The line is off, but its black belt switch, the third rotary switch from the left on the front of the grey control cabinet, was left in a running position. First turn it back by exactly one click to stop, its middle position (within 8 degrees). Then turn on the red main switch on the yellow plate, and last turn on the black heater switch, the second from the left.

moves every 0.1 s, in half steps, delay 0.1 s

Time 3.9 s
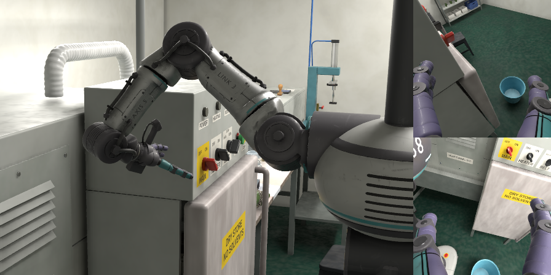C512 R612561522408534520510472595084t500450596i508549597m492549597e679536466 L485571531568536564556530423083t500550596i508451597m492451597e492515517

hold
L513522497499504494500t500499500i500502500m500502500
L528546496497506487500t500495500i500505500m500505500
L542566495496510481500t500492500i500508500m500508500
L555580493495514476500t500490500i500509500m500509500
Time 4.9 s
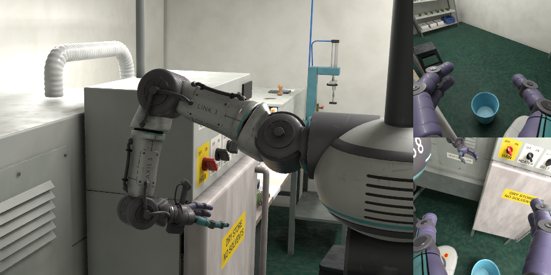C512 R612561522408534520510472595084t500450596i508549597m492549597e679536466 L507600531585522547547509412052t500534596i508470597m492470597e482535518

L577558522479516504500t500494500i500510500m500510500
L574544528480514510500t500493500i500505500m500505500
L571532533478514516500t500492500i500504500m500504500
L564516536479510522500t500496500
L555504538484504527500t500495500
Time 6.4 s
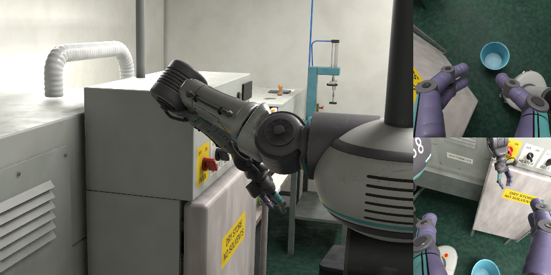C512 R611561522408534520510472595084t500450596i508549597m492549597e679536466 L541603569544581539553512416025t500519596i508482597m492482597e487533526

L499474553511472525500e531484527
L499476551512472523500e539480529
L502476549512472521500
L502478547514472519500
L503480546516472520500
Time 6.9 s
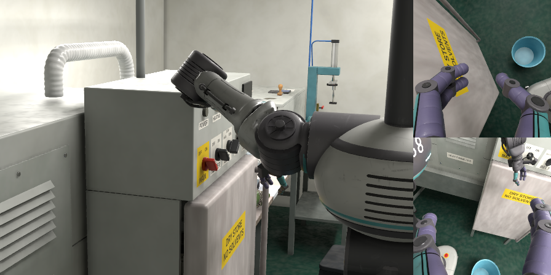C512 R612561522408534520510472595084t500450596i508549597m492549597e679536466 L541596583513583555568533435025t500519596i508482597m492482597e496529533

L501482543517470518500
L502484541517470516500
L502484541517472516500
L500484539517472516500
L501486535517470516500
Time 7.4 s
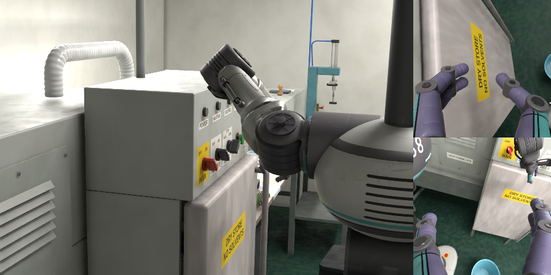C512 R612561522408534520510472595084t500450596i508549597m492549597e679536466 L540591596483573566576553462025t500519596i508482597m492482597e510526541

L501486535519470514500
L499486535521472515500
L499488535522472513500
L499488535522472513500
L497488534522474513500
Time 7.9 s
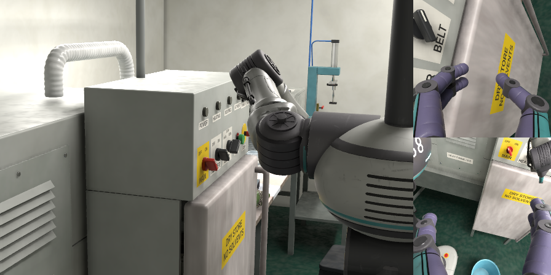C512 R612561522408534520510472595084t500450596i508549597m492549597e679536466 L540588604457557570574566491025t500519596i508482597m492482597e525529546

L495490532522474513500
L496490528524474513500
L499490524524476511500
L500492518521480508500
L502494511513486507500
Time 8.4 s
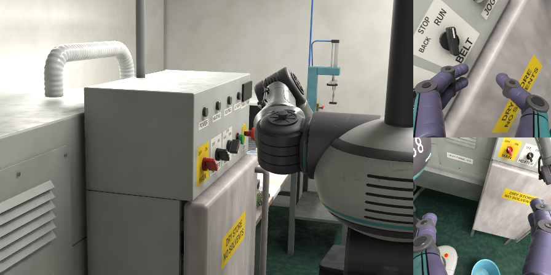C512 R612561522408534520510472595084t500450596i508549597m492549597e679536466 L539584613433534566563573526025t500519596i508482597m492482597e538538549

L501496504507492504500
hold
hold
L481496514504498503500
L461494529505494505500
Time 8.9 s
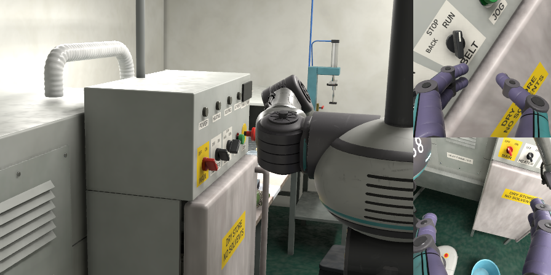C512 R612561522408534520510472595084t500450596i508549597m492549597e679536466 L539584614429530564560573533025t500519596i508482597m492482597e541541549

L450494534507490508500
L446492534509490508500t500498500i500502500m500502500
L449494528507494508500t500494500i500505500m500505500
L457496522i500506500m500506500
L470496514t500494500i500506500m500506500
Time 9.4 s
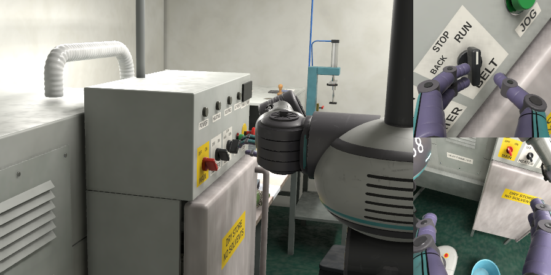C512 R612561522408534520510472595084t500450596i508549597m492549597e679536466 L525582623423521560552574542019t500515596i508485597m492485597e540549550

L480496508t500494500i500506500m500506500
L489498504t500494500i500506500m500506500
Li500506500m500506500
Lt500492497i500506498m500506498
Lt500480488i500515492m500515492
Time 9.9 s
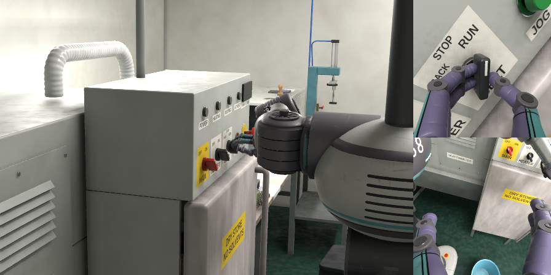C512 R612561522408534520510472595084t500450596i508549597m492549597e679536466 L521582624423521560552575542009t500510597i508490598m492490598e538551550

L500500500502500498500t500471476i500524485m500524485
L500500500507498495500t500469473i500525483m500525483
L500500500515498489500i500525483m500526483
L502500500522496484500i500525484
L502500500526496481500
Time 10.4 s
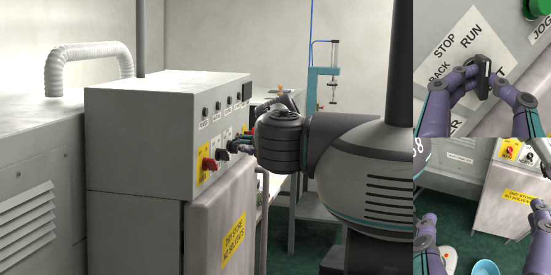C512 R612561522408534520510472595084t500450596i508549597m492549597e679536466 L521581625423520560555568549005t500509596i508492596m492492597e538551550

L502502500529496478500
L500502500529496478500
L500502500529496478500
L500502500529496478500
L500500500529496478500
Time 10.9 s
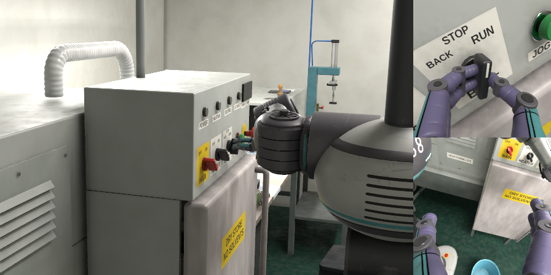C512 R612561522408534520510472595084t500450596i508549597m492549597e679536466 L521581624423517561562543566005t500509596i508492596m492492597e537551550

R500500500 L502500500529496478500
L502500500529496478500
L502500500529498478500
L502500500529498478500
L502500502527498479500t500474482i500520490m500520489
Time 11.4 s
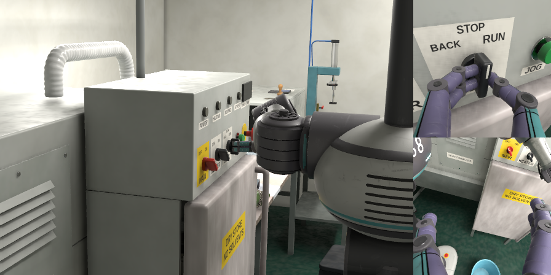C512 R611561522408534520510472595084t500450596i508549597m492549597e679536466 L521582624423514563564507577005t500509596i508492596m492492597e537551551

L502500502522500482500t500490495i500507497m500507497
L500500502517500487500t500501500i500500501m500499500
Li500499500
Lt500501500
Lt500501500i500499500m500500499
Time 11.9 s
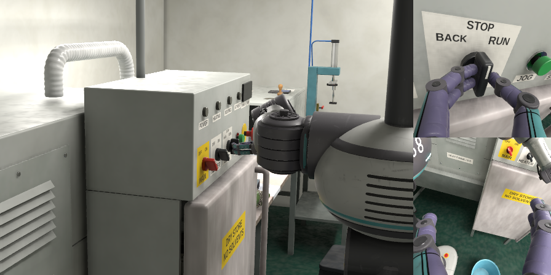C512 R612561521408534520510472595084t500450596i508549597m492549597e679536466 L521582624424512563562488577009t500511597i508490597m492489597e536552551

L500500500t500503500i500498500m500498500
Lt500506500i500493500m500494500
Lt500507500i500491500m500492500
Li500494500m500494500
Lm500497500
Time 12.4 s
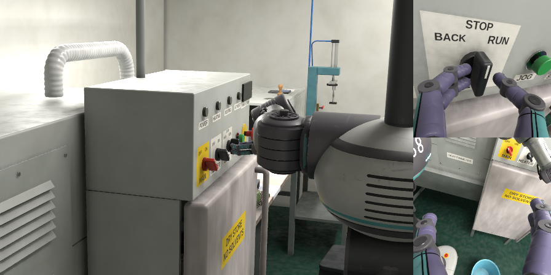C512 R612561522408534520510472595084t500450596i508549597m492549597e679536466 L521582625424513564563488577022t500517597i508483597m492483597e536551551

hold
L507498497
L518496494
L530494482503500495500
L542492466509498486500
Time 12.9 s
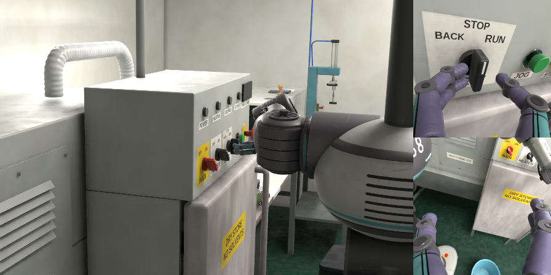C512 R612561522408534520510472595084t500450596i508549597m492549597e679536466 L524581623424513564562487577026t500519597i508482597m492481597e537551551

L528490445513496478500
L496492423514494472500
L472492410516494471500
L465492405517494469500
L463494402517494469500
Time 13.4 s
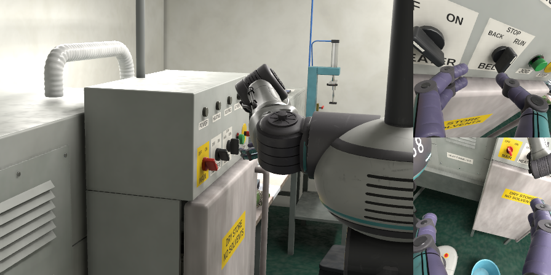C512 R612561522408534520510472595084t500450596i508549597m492549597e679536466 L525579605425521563554463576026t500519597i508482597m492481597e528536549

L463494402517494469500
L463494404517494469500
L463494404519492469500e440474465
L459498412517492469500e457462460
L457504432514494472500e459470461
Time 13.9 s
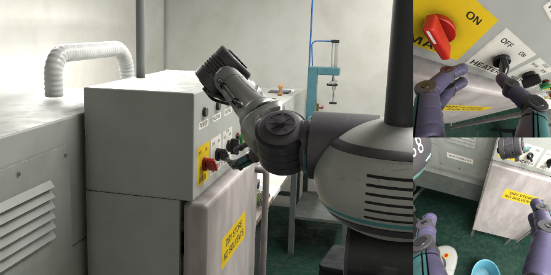C512 R611561522408534520510472595084t500450596i508549597m492549597e679536466 L516578578430532564535437570026t500519597i508482597m492481597e508527540

L457510460511496478500t500495500i500503500m500504500e458490467
L462514496507496487500t500494500i500505500m500506500e465506480
L470514516503498495500t500494500i500505500
L480510518t500494500i500505500m500506500
L489506512t500494500i500505500m500506500
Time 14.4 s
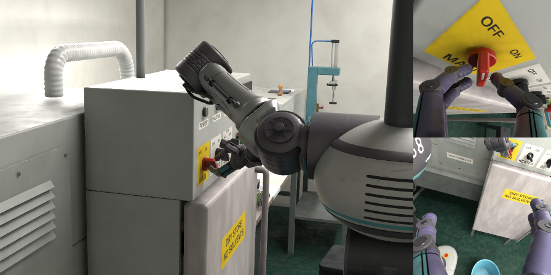C512 R611561522408534520510472595084t500450596i508549597m492549597e679536466 L506581573433537565523428565015t500513597i508486597m492487597e499525533

Lt500494500i500505500m500506500
Lt500494500i500505500m500506500
Lt500499499i500505500m500501499
Lt500492496i500505498m500506497
L498500502496500501500t500479487i500514493m500517492
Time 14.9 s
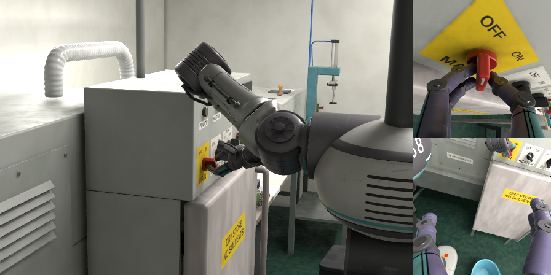C512 R612561522408534520510472595084t500450596i508549597m492549597e679536466 L505581574433537565524428565007t500509597i508491598m492490598e498525532

L500500502487500503500t500470476i500523486m500525485
L500498500478500508500t500469472i500525483m500527482
L500498500471500510500m500526483
L502498500465500511500t500470473
L502498500463500513500t500470474i500526483
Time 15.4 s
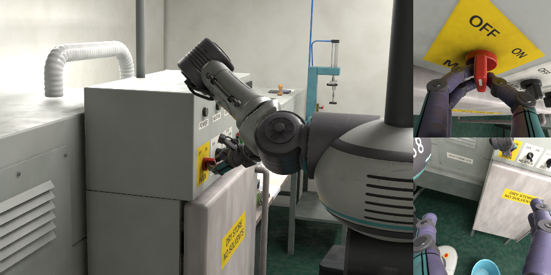C512 R612561522408534520510472595084t500450596i508549597m492549597e679536466 L505581575431543558527440575003t500507596i508491597m492492597e500523532

L500498500465502513500
L500498500465502513500
L502498500463500513500
L502498500463500511500
L500498500465502511500
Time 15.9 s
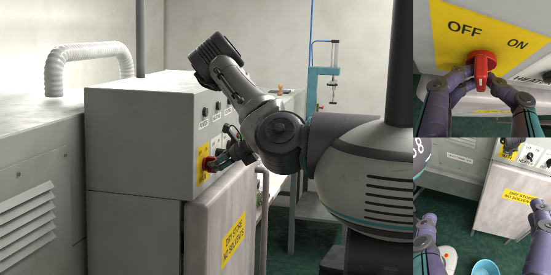C512 R612561522408534520510472595084t500450596i508549597m492549597e679536466 L505581575425553540532477592003t500507596i508491597m492492597e504520534

L500498500465502513500
L502498500465500513500
L502498500465500511500
L500498500463502511500
L500498500463502513500
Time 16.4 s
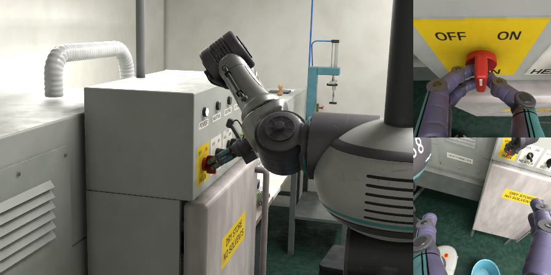C512 R611561522408534520510472595084t500450596i508549597m492549597e679536466 L505581575420556521533512593003t500507596i508491597m492492597e510520536

L502498500465500513500
L502498500465500511500
L500498500465502511500
L500498500465502511500
L502498500463500513500
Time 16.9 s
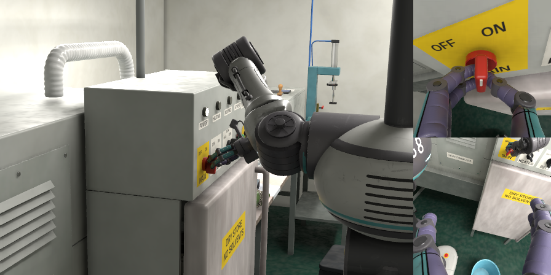C512 R612561522408534520510472595084t500450596i508549597m492549597e679536466 L505581575414551503531547583003t500507596i508491597m492492597e516522540

L502500500463500513500t500471475i500526482
L500500500467502509500t500481489i500516492m500516493
L500498500476502507500t500498500i500502500m500502500
L500498500485500505500t500501500i500499500m500499500
L500500500493500503500
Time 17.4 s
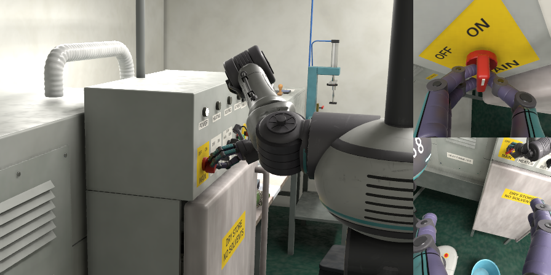C512 R612561522408534520510472595084t500450596i508549597m492549597e679536466 L505581575410543490526570566005t500508597i508491597m492492597e521527544

Lt500499499i500499500
Lt500500499i500499500m500499500
Lt500503499i500495500m500496500
Lt500509499i500492499m500492499
Lt500509500i500493500m500492500
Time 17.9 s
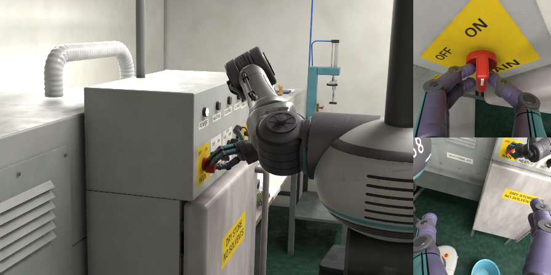C512 R612561522408534520510472595084t500450596i508549597m492549597e679536466 L505582575410541489525573564010t500510596i508488597m492489597e522527545

Li500496500
hold
L510494500t500501500m500499500
L522488503
L528488504511500498500
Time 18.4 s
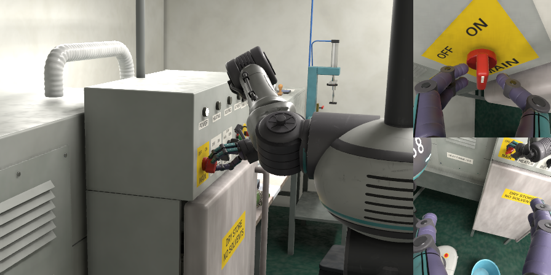C512 R612561522408534520510472595084t500450596i508549597m492549597e679536466 L506581575410541489526573564026t500519596i508482597m492482597e522527545

L526490501526500495500
L522490503534500493500
L519490506537500491500
L519492508537500491500
L516494512536500493500
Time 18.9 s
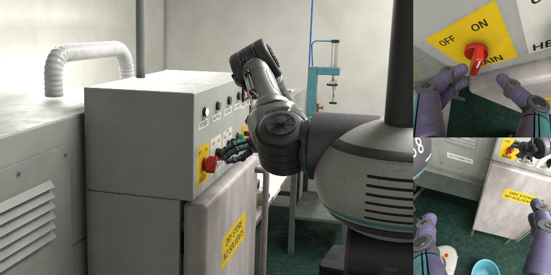C512 R612561522408534520510472595084t500450596i508549597m492549597e679536466 L513578577412548501529552581026t500519596i508482597m492482597e524523543

L513496515538500494500
L511498515539500492500
L511500517537500491500
L508500520537500491500
L508502520536500493500
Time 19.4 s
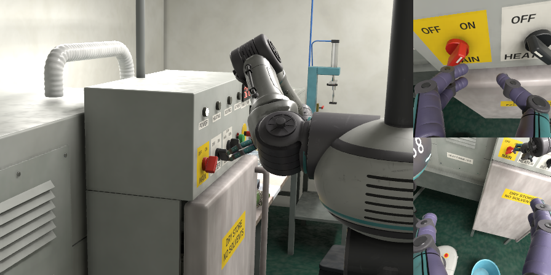C512 R612561522408534520510472595084t500450596i508549597m492549597e679536466 L517578582415550518531518593026t500519596i508482597m492482597e524521542

L508502518536500493500
L506502518537500491500
L506500518539500492500
L506502520538500494500
L508502520536500493500
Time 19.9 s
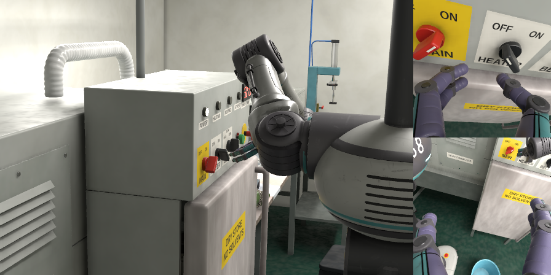C512 R612561522408534520510472595084t500450596i508549597m492549597e679536466 L519578587419546536531482593026t500519596i508482597m492482597e525521542

L506502520536500493500
L502502519537500491500
L498504520537500491500
L496506520536500493500
L492506517536500493500
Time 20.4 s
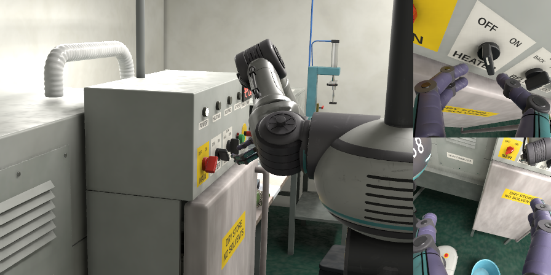C512 R612561522408534520510472595084t500450596i508549597m492549597e679536466 L520579593421536550528449581026t500519596i508482597m492482597e527523543

L487506516536500493500t500499500i500501500m500502500
L480508516530500494500t500496500i500504500m500505500
L476508517521500496500t500495500i500505500m500505500
L476508515511502498500t500495500i500505500m500506500
L481506510t500495500i500505500m500506500
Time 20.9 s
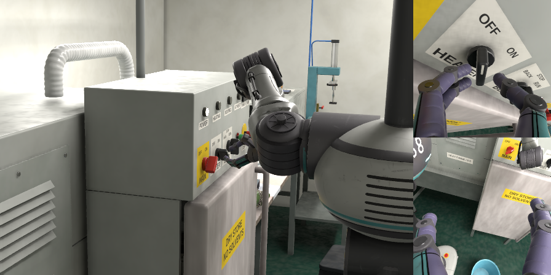C512 R612561522408534520510472595084t500450596i508549597m492549597e679536466 L515581598423525558526428565018t500515596i508485597m492486597e526527545

L491504506t500495500i500505500m500506500
Lt500495500i500505500m500506500
Lt500495500i500505500m500506500
Lt500497500i500505500m500501499
Lt500490495i500508496m500510495
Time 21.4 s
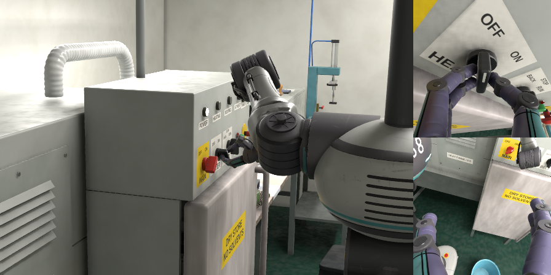C512 R612561522408534520510472595084t500450596i508549597m492549597e679536466 L513582599423525559526428564007t500510597i508491597m492491598e524529546

L500498500493500503500t500478486i500517490m500520489
L500498500485500505500t500471475i500525483m500527482
L500498500474500509500t500471475i500525483
L502498500467500511500
L502498500465500513500i500526483
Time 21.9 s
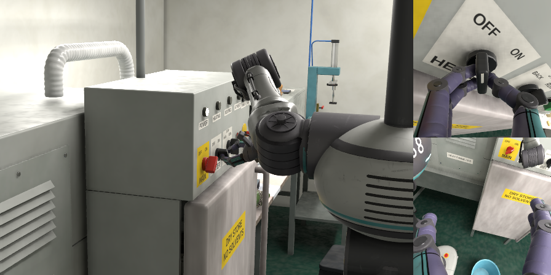C512 R612561522408534520510472595084t500450596i508549597m492549597e679536466 L513582600422530555529440574004t500508595i508492596m492493597e525528545

L502498500465500513500
L502498500465500513500t500472476
L502498500463502513500
L502498500463502513500
L502498500465500513500
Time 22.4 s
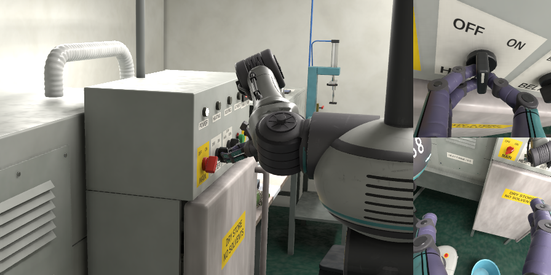C512 R611561522408534520510472595084t500450596i508549597m492549597e679536466 L513582600418538543535472590003t500508595i508492596m492493597e527528546

L502498500465500513500
L502498500465502511500
L502498500465502511500
L502498500463502513500
L502498500463502513500
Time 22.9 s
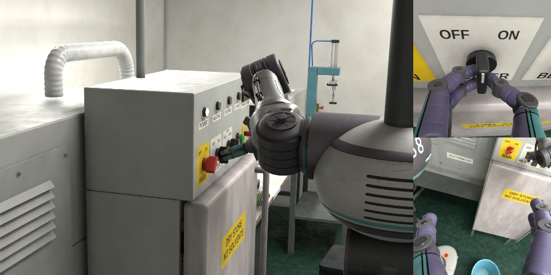C512 R611561522408534520510472595084t500450596i508549597m492549597e679536466 L513582600414541530536508593004t500508595i508492596m492493597e530530547

L502498500465502513500
L502498500465502513500
L502498500463500513500
L502498500463500513500
L502500500465502511500
